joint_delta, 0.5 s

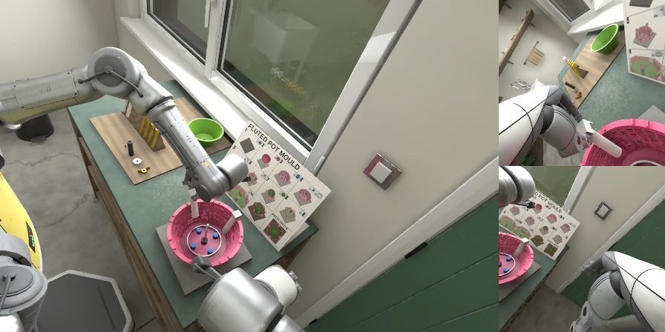R joints 59 125 -51 113 -69 56 -167, 450 -462 333, 0 0 -100, 100 0 0, 104, tips 9 -10 133, 25 112 135, 6 113 135, -11 113 131. L joints 123 7 -111 78 133 -98 154, 544 -70 169, -27 3 -96, -8 -100 0, 9, tips 16 -33 134, 16 -70 135, 7 -48 67, -11 -46 61. Torso joints 651. Base. Camera 237 -513 867, 55 46 -70, 77 -60 22

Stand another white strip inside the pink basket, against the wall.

R500500499500501499499500m500500500 L483493494506487519510491t504464483i507536483r500500500 B500500500
